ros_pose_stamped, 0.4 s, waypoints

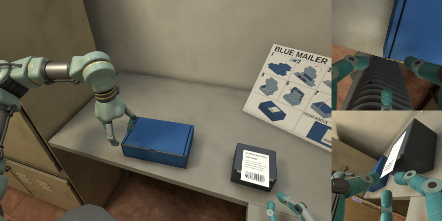R 519 -311 82, 55 84 0, 0 0 -100, 24, tips 0 -20 147, 17 10 146, -17 10 147. L 439 184 123, 0 -5 -100, 90 -44 3, 58, tips 0 37 146, 32 -19 146, -32 -19 146. Base. Camera 157 -238 615, 61 47 -64, 58 -81 -5
right_pose: {position: {x: 0.5187, y: -0.3107, z: 0.0821}, orientation: {x: -0.677, y: 0.202, z: -0.201, w: 0.679}}
right_gripper: {position: 0.0241}
right_thumb: {thumb_x: 0.0000, thumb_y: -0.0200, thumb_z: 0.1465}
right_index: {index_x: 0.0174, index_y: 0.0103, index_z: 0.1464}
right_middle: {middle_x: -0.0173, middle_y: 0.0099, middle_z: 0.1466}
left_pose: {position: {x: 0.4393, y: 0.1843, z: 0.1234}, orientation: {x: 0.850, y: 0.527, z: -0.012, w: 0.022}}
left_gripper: {position: 0.0584}
left_thumb: {thumb_x: 0.0000, thumb_y: 0.0369, thumb_z: 0.1463}
left_index: {index_x: 0.0322, index_y: -0.0186, index_z: 0.1464}
left_middle: {middle_x: -0.0325, middle_y: -0.0187, middle_z: 0.1464}
base: {forward: 0.0000, left: 0.0000, turn_left: 0.000}

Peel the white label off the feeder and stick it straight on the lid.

right_pose: {position: {x: 0.5455, y: -0.2698, z: 0.0717}, orientation: {x: -0.677, y: 0.199, z: -0.198, w: 0.680}}
right_gripper: {position: 0.0239}
right_thumb: {thumb_x: 0.0000, thumb_y: -0.0197, thumb_z: 0.1465}
right_index: {index_x: 0.0177, index_y: 0.0104, index_z: 0.1465}
right_middle: {middle_x: -0.0175, middle_y: 0.0095, middle_z: 0.1467}
left_pose: {position: {x: 0.4398, y: 0.1844, z: 0.1231}, orientation: {x: 0.850, y: 0.527, z: -0.013, w: 0.023}}
left_gripper: {position: 0.0577}
left_index: {index_x: 0.0323, index_y: -0.0186, index_z: 0.1463}
left_middle: {middle_x: -0.0325, middle_y: -0.0189, middle_z: 0.1463}
base: {forward: -0.0001, left: 0.0001, turn_left: 0.000}
